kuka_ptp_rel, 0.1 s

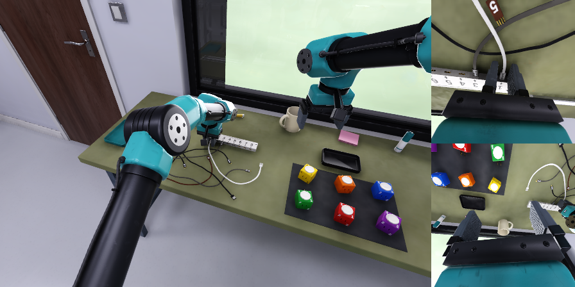R joints -10 23 99 -22 63 21, 591 -274 291, 0 0 -100, 0 100 0, 94. L joints -16 70 58 -23 56 10, 804 46 17, 5 -1 -100, 33 94 0, 22. Camera 87 -1 676, 73 2 -68, 3 -100 -1

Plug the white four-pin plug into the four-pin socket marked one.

L: GRIP(21.7)
